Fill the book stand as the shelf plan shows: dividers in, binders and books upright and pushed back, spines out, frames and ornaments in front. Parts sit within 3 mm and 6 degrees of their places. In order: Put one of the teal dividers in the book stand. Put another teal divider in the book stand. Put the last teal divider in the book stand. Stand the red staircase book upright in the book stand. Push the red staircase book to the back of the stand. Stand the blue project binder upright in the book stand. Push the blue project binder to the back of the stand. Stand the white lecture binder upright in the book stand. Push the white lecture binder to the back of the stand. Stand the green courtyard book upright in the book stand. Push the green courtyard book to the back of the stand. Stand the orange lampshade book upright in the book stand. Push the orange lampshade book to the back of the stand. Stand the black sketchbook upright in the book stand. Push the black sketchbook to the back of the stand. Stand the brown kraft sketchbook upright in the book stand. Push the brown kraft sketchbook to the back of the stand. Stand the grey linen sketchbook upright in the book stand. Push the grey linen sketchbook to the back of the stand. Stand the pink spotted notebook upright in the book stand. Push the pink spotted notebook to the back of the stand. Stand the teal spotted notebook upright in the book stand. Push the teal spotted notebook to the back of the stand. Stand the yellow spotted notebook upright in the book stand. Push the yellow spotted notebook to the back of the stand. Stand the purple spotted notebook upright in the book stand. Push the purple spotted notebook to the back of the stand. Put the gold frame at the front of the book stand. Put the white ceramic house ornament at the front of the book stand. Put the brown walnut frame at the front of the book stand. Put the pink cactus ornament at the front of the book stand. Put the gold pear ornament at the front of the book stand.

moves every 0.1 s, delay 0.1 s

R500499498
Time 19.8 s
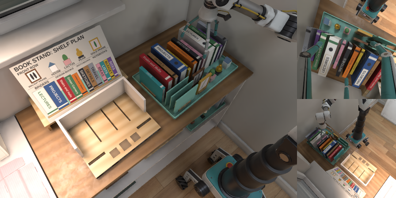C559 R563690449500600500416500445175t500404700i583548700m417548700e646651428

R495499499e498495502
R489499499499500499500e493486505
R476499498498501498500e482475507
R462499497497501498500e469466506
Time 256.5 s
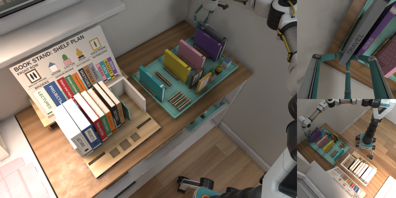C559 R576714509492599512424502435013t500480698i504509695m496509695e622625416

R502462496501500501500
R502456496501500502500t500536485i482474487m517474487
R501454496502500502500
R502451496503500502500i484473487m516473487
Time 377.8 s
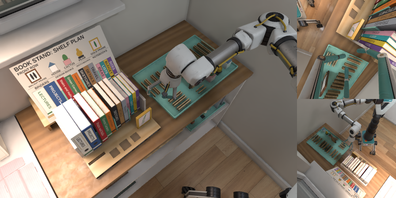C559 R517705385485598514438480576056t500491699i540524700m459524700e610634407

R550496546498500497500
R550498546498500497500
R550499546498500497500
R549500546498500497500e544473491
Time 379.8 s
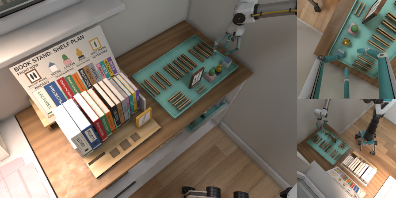C559 R605719460499600500435499576056t500491699i540524700m459524700e661603396

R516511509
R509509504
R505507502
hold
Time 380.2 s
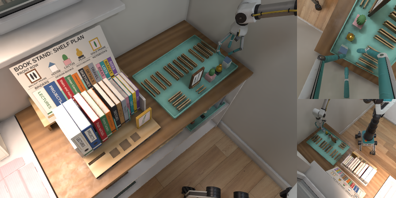C559 R610722463499600500435499576056t500491699i540524700m459524700e660604397

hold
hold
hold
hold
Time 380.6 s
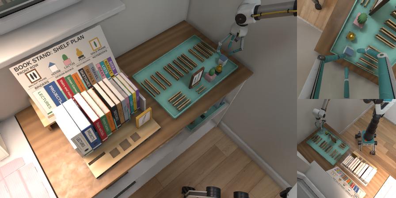C559 R610723463500600500435499576056t500491699i540524700m459524700e660605397

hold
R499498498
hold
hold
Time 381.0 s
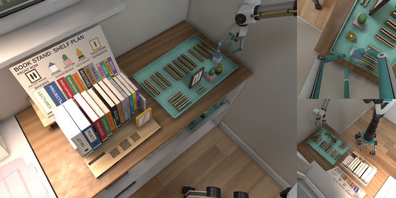C559 R610723463499600501435499576056t500491699i540524700m459524700e660605397

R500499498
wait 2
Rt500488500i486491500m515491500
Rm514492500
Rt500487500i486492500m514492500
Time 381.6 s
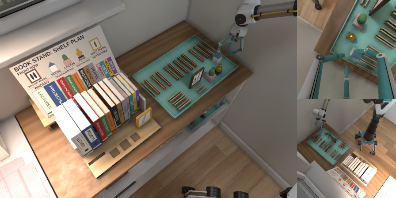C559 R610723463500600501435499576048t500484699i532519700m468519700e660605397

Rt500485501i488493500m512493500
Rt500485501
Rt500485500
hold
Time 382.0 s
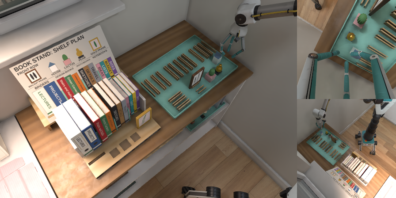C559 R610723463500600501435499576039t500465700i518510700m482511700e660605397

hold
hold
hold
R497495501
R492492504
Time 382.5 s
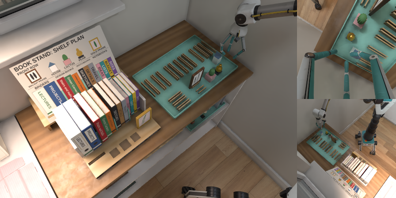C559 R610723463500600501435499576042t500458700i517510700m483510700e659605397

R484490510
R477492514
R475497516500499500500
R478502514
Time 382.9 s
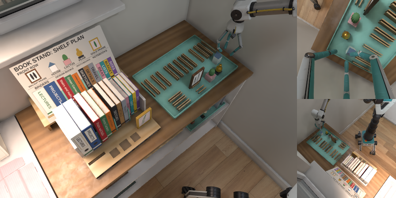C559 R603721468499600500435499576042t500458700i517510700m483510700e655608400

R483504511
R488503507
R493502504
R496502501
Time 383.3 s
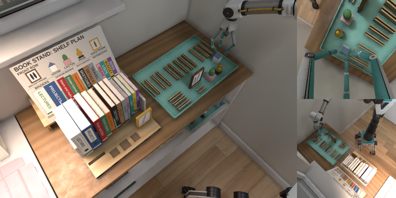C559 R598722471499600500434500576042t500458700i517510700m483510700e650611402

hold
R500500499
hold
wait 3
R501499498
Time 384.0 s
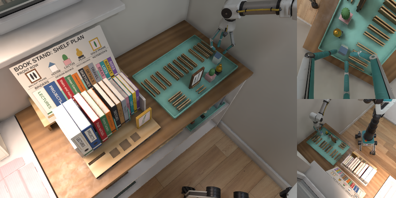C559 R597723472499600500434499575042t500458700i517510700m483510700e649612402

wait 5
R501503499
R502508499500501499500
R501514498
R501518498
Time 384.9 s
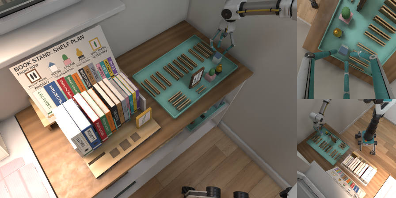C559 R598724472500600500435500576042t500458700i517510700m483510700e648612403

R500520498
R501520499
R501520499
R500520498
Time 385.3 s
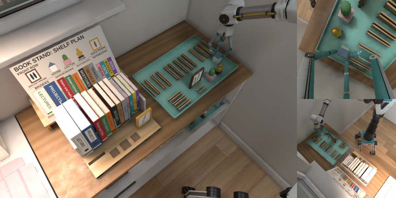C559 R598732472500600500435500576042t500458700i517510700m483510700e644615404

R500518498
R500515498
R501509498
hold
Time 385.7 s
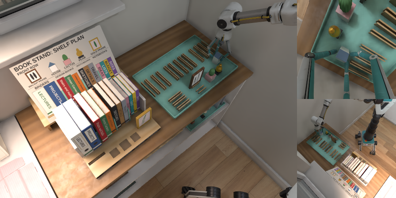C559 R598738472500600500435500576042t500458700i517510700m483510700e642617405

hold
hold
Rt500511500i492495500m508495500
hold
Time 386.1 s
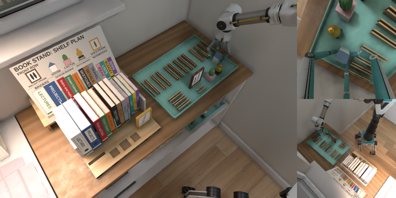C559 R598740472500600500435500576037t500461700i515509700m485509700e642617405

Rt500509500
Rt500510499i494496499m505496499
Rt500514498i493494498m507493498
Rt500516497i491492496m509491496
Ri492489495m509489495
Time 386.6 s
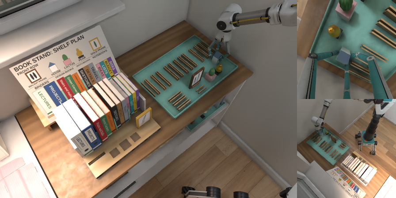C559 R598740472500600500435500576028t500466700i510508701m489508701e642617405

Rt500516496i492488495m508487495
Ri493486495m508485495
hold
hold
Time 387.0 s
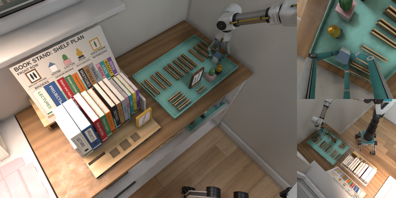C559 R598740472500600500435500576026t500465700i509506699m490506700e642617405

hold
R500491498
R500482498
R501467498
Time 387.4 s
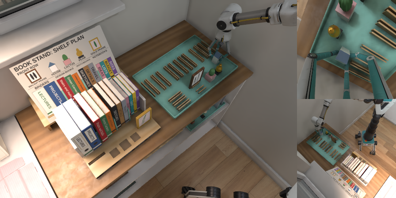C559 R598739472500600500435500576026t500465700i509506699m490506700e642617405

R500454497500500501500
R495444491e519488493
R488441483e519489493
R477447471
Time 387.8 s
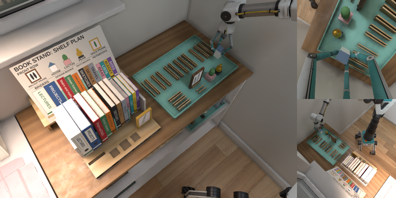C559 R597723470500600501435499576026t500465700i509506699m490506700e648612403

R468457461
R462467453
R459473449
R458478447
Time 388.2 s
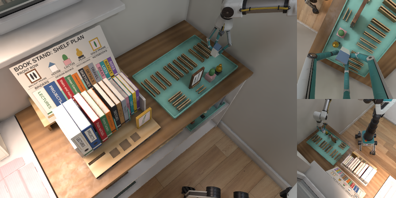C559 R586709457500600501435499576026t500465700i509506699m490506700e654608400

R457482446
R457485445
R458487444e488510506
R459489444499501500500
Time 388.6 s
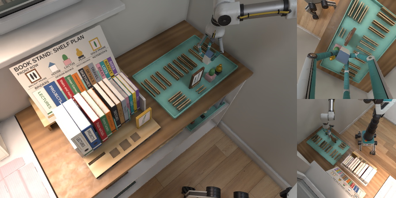C559 R571703439500600501435499576026t500465700i509506699m490506700e653607400

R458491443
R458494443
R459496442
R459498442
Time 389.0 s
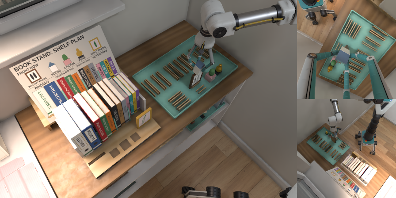C559 R556701420500600500436500577026t500465700i509506699m490506700e647611403

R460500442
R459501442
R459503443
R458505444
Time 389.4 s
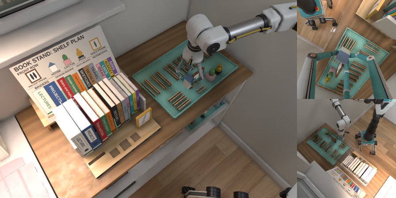C559 R542702400500600500436500577026t500465700i509506699m490506700e635618406

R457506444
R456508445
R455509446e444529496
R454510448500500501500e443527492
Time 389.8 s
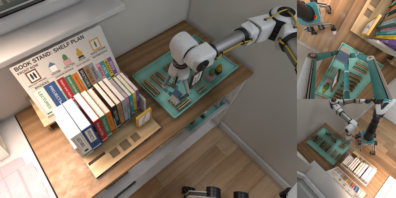C559 R525705379500600500436500577026t500465700i509506699m490506700e612632407

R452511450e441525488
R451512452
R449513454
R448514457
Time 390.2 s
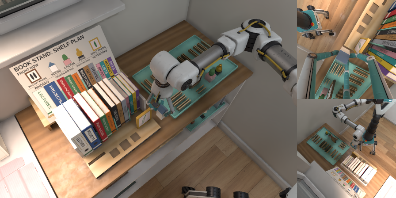C559 R510709364500600500436500577026t500465700i509506699m490506700e596639403

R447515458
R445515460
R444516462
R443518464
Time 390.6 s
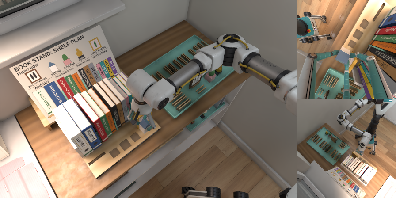C559 R491715350500600500436500577026t500465700i509506699m490506700e575647393

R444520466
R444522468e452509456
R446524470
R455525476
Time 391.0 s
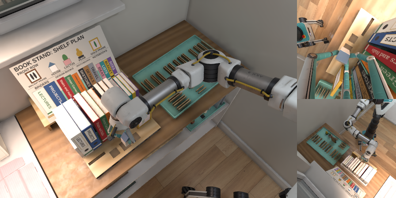C559 R471722339500600500436501577026t500465700i509506699m490506700e556652379

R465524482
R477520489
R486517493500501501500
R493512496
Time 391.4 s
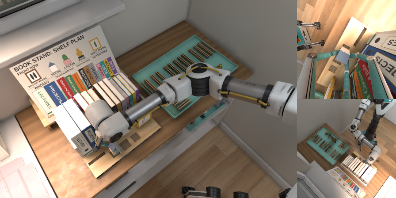C559 R459731333500600500436500577026t500465700i509506699m490506700e546654365

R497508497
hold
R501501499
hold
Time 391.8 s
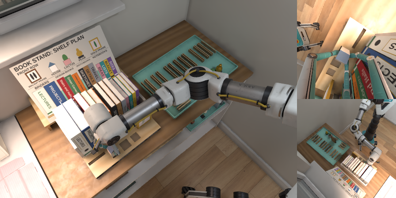C559 R457734332500600500436500577026t500465700i509506699m490506700e544656363

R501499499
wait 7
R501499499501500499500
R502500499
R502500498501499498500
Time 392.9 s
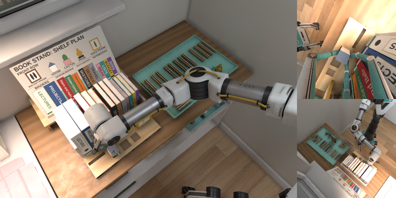C559 R457734332500600500436500577026t500465700i509506699m490506700e544656362

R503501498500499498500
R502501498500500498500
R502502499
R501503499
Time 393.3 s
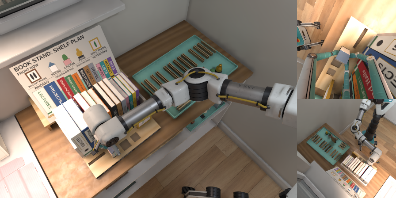C559 R458735332502600500436501577026t500465700i509506699m490506700e544656361

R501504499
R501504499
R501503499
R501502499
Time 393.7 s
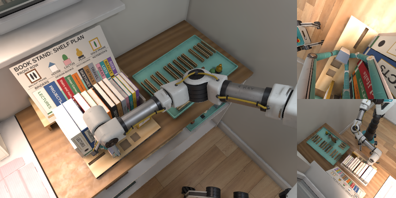C559 R458737332503600500436501577026t500465700i509506699m490506700e544657360

hold
hold
hold
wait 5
Rt500488500i508505500m492505500
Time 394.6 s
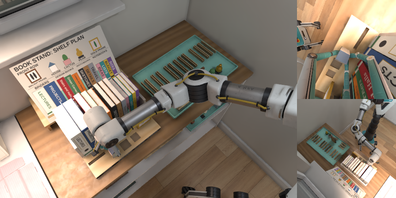C559 R458738332503600500436501577026t500465700i509506699m490506700e543657360

Ri507504499m493504499
Rt500487500i507504499
R501499499t500497500i504502500m496502500
Rt500504500i501501501m499501501
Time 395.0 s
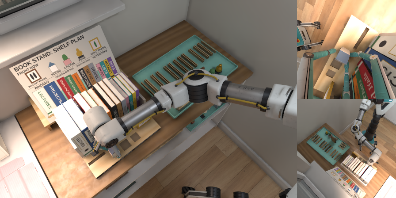C559 R458738332503600500436501577045t500451700i516510698m484510699e543657360

Ri500500501
Rt500504500m501499500
hold
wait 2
R501492499t500509499i512507500m488507500
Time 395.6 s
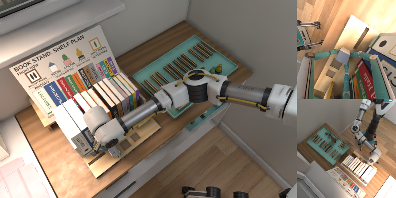C559 R458738332503600500436501577042t500457700i517510699m483510700e544657360

R502483499t500503499i517509500m483510500
R504469499t500495500i519510500m481511500
R509458500500500501500e504483517
R519450503500499503500
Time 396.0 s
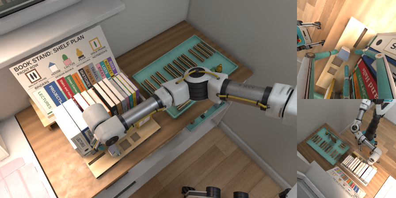C559 R459730332502600500436501577074t500456700i537521699m463522700e544654363

R530446508500499504500
R541449514500500504500
R547454520500500504500
R551464526501500504500
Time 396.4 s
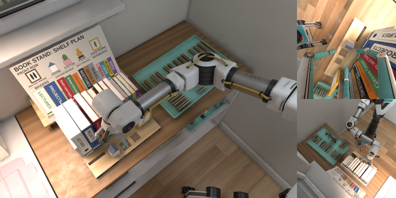C559 R470712336496600501436497577076t500455700i539522699m461522700e554649378

R553473532501500504500
R553483537502500503500e554487541
R552490541502500502500
R550495544502500501500
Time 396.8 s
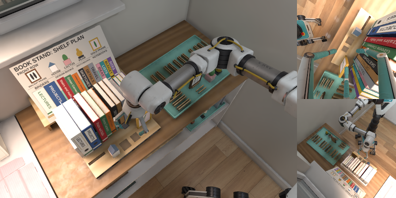C559 R486705347491600502436493577076t500455700i539522699m461522700e568646390

R549500545502500501500
R548503546
R548505547502500500500
R547505547503500500500
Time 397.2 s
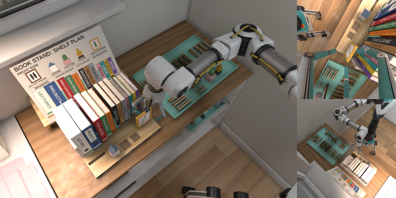C559 R502706364490599504436490576076t500455700i539522699m461522700e589642401

R547506547503500500500
R546506547503500500500
R547505547503500501500
R547504547503500501500
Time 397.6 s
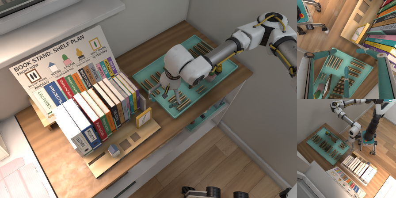C559 R518708381489599508436487576076t500455700i539522699m461522700e610634406

R548503547
R548501546503500500500
R549500546503500501500
R550498545503500501500e551466489
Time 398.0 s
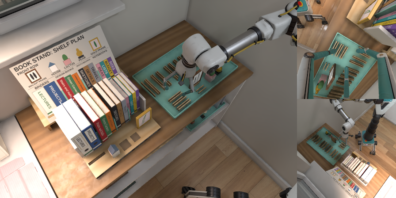C559 R536710400488599511436484575076t500455700i539522699m461522700e634619406

R550497545503500501500e548466486
R549497543503500501500e545469484
R548498541e540470483
R542499535502500501500e532477485
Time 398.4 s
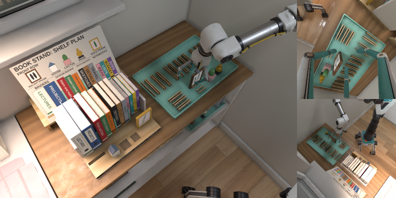C559 R553710416487598514436480575076t500455700i539522699m461522700e650608401

R535501528502501501500
R525504520
R517506512
R510506507501500500500
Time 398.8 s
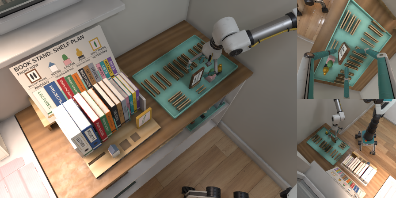C559 R563711424486598516437479575076t500455700i539522699m461522700e657603398

R506505503
R503503501
hold
hold
